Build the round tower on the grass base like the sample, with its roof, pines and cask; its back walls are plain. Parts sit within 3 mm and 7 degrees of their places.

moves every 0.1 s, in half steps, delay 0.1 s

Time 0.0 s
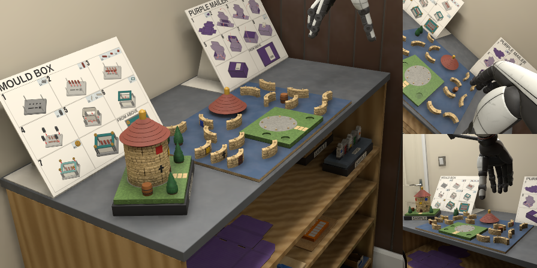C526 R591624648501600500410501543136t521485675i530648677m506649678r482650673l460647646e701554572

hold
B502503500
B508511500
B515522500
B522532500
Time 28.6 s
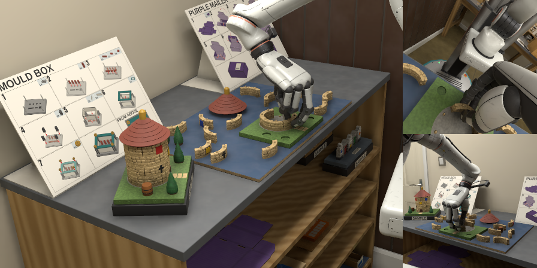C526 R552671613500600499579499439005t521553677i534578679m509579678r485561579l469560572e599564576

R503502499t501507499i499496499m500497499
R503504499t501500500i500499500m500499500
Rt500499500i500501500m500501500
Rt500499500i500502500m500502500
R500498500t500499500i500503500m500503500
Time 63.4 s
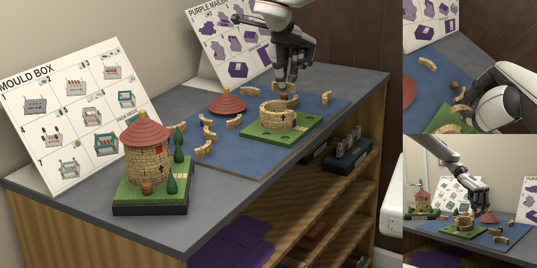C526 R550654637499600502554499584005t521552677i534576679m509579678r486561579l469559572e622554558

R513502464496556499500
R514502463496556500500
R512504462496554499500
R512506464494552498500
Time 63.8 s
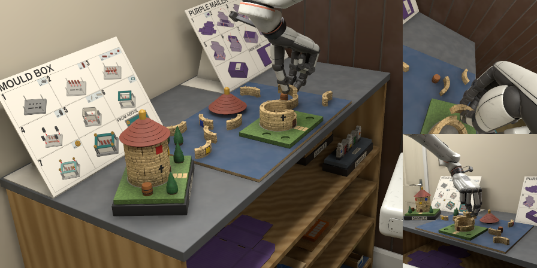C526 R553654630499600502583499555005t521552677i534576679m509579678r486561579l469559572e615556560

R510508467494548500500
R509514476496538500500
R506518483496524499500
R504512491496512499500
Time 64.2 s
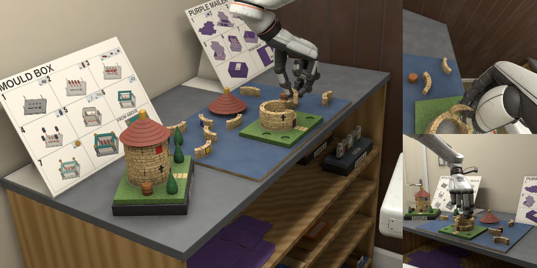C526 R555655623500600502597500524005t521552677i534576679m509579678r486561579l469559572e610557563

R503504497t504514495
hold
hold
R501500498501512498500
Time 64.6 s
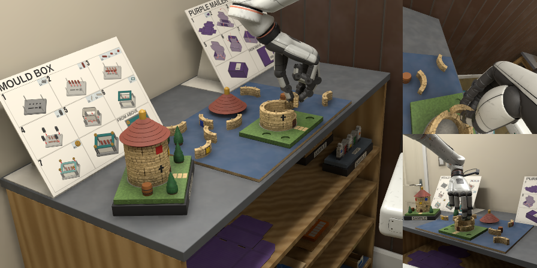C526 R555657622501600500598499518005t521551677i534576679m509579678r486561579l469559572e608558564

R501502496503522497500
R501512498503518499500
R498524499
R496528499
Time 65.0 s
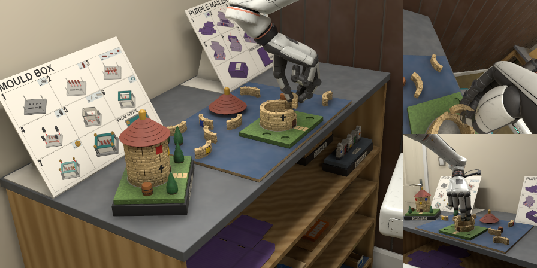C526 R555658622502600502600498507005t521551677i534576678m509579678r486561579l469559572e606559566

R496524499
R498516499
R501512498
R501506498
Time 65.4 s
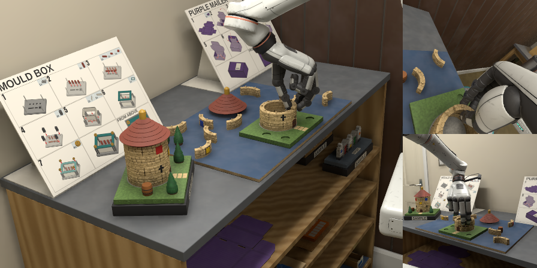C526 R554664622502600501600498507005t521551677i534576678m509579678r486561579l469559572e603560567

R502504501
R502502501
hold
hold
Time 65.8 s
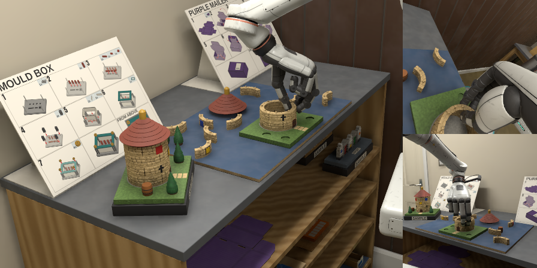C526 R554665622502600502600498507005t521551677i534576678m509579678r486561579l469559572e603560567

R503502499t502507498i499495498m500498499
R503504499t500499500i500499500m500499500
Ri500501500m500501500
Rt500499500i500502500m500502500
R503500499t500499500i500503500m500503500
R503490499t500498500i500503500m500503500
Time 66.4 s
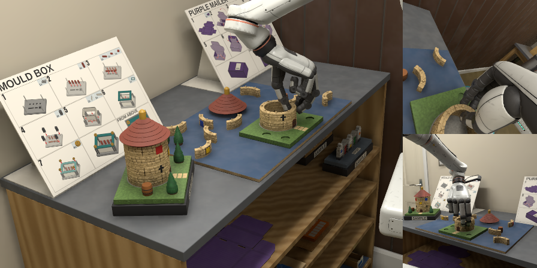C526 R554666622502600502600498507009t520549677i534578679m509580678r486561579l469559572e603560568

R498468499t501492500i500511500m500508500r500498505l500498504
R488448498500496500500t501488500i500516500m500513500
R449452487500484500500t501486500i499516500m500516501r500496506l501497508
R409468476500474500500t500491500i500511500r500499507l501499505
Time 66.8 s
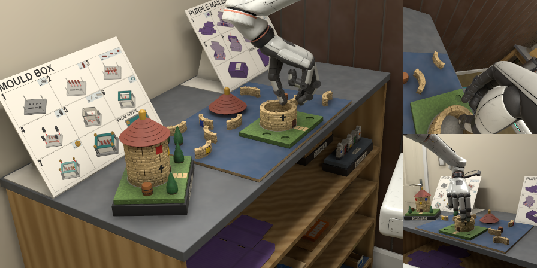C526 R552658621502600502599498510031t521540677i534592679m509591678r486559584l469557576e604560566

R384484469500468500500t500496500m500505500l500500504
R377494469500466500500r500500506l500500502
R377498469499464502500r500500503l500500502
R379500469499464504500r500500503l501500502
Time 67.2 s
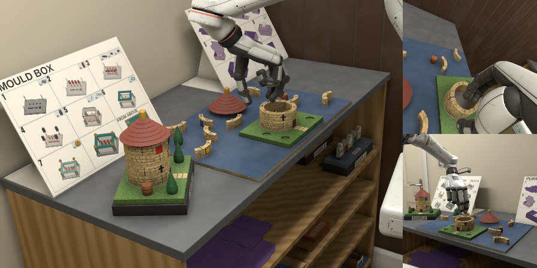C526 R527655615503600502594497533045t521533677i534599679m509599678r486557591l469556581e592565566

R377502469499464504500r500500502l501500502
R377502469499464504500
R380502472499464504500l501499501
R378504471499464504500
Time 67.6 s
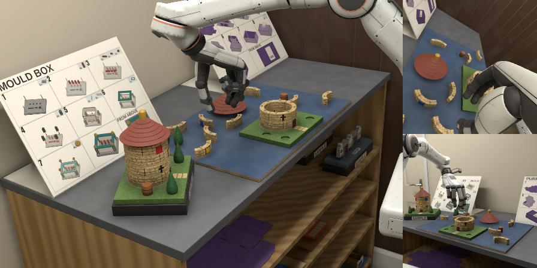C526 R500655608502600501582498556045t521533677i534599679m509599678r486557594l470556584e577576563

R387512472500466504500l500499501
R398520474500470506500
R427528483500478506500
R459532491500488504500
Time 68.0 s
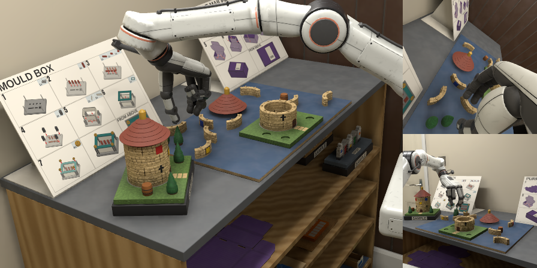C526 R477659603502600500567499574045t521533677i534599679m509599678r486557594l469555585e561593561

R482520497
hold
R502498501499498502500
R502496501
